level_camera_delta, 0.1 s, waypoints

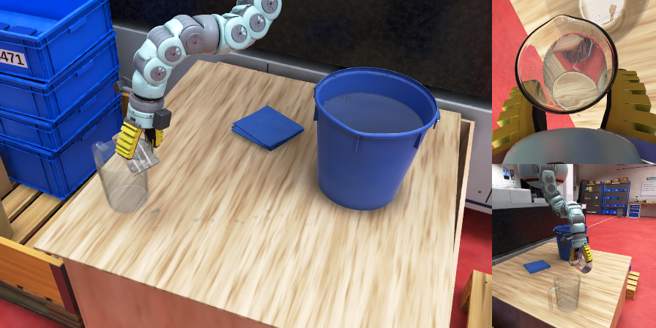R -210 679 841, -21 96 -16, 52 25 81, 60. Camera 1444, 2 65 76, 100 -2 0

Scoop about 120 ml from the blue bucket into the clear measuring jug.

R498502499493503494490
